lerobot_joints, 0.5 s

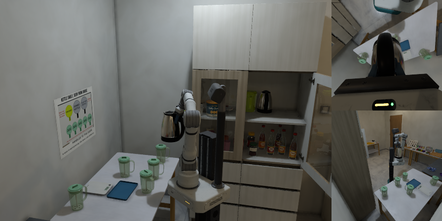R joints 129 -32 118 16 80 -53, -42 -227 634, 7 -35 -93, 97 23 -1, 35. Torso joints 600. Base. Camera 1237 1225 1255, -60 -75 -27, -78 63 -1
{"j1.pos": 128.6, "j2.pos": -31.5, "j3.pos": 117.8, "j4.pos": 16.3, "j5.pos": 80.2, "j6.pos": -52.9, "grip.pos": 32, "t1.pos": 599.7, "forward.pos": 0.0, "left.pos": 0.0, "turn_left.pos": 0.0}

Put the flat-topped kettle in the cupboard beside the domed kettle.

{"j1.pos": 131.3, "j2.pos": -32.9, "j3.pos": 116.9, "j4.pos": 17.4, "j5.pos": 82.4, "j6.pos": -55.2, "grip.pos": 1, "t1.pos": 599.9, "forward.pos": 0.3, "left.pos": 0.0, "turn_left.pos": 0.0}
